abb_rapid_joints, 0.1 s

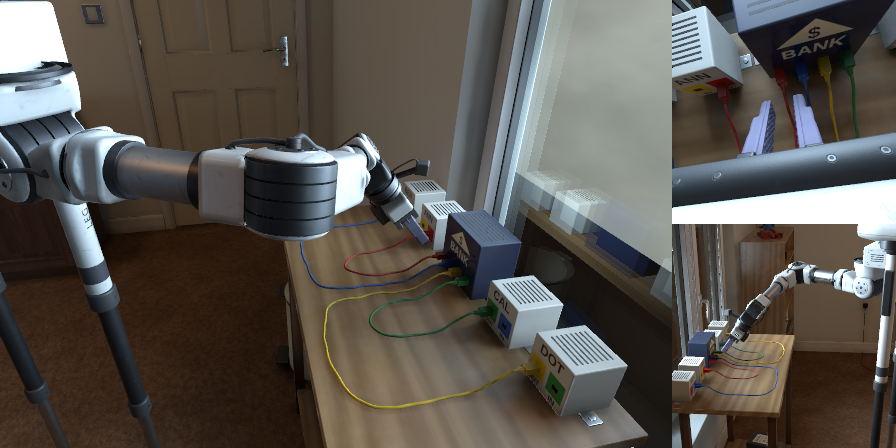R joints 16 92 -103 108 -130 68 -97, 745 338 96, 56 22 -80, 36 -93 0, 22. Torso joints 629. Base. Camera 714 -459 538, -16 87 -47, 98 18 0
MoveAbsJ [15.5,92.0,-102.8,107.6,-130.1,68.2,-97.1], vmax, fine, tool0;
g_MoveTo 21.9;
Set_torso [629.2];
Set_base [0.0,0.0,0.0];

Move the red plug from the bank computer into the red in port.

MoveAbsJ [14.5,90.7,-104.0,104.4,-131.4,66.0,-97.9], vmax, fine, tool0;
Set_base [-0.2,-0.1,0.0];
